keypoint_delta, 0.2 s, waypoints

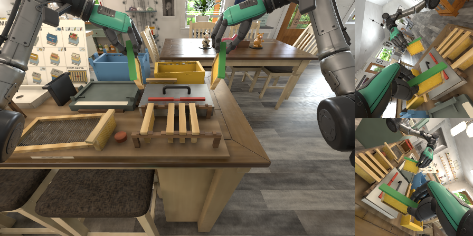R 144 120 486, -16 93 34, -99 -17 1, 15, tips 16 30 125, 21 60 126, 4 60 125, -12 59 121, -28 56 109. L -147 134 482, 14 91 38, -98 17 -4, 0, tips 16 -40 123, 21 -55 125, 4 -53 124, -12 -51 120, -27 -52 110. Base. Head 0 30. Camera 1258, 0 64 76, 100 0 0

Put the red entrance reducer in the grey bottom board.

R500488500486498501514503501t501522493i499486495m500496498r500497499l500500500 L501488499493502500502501500t504479491i499513495m501509496r499500500l500500500 B500500500
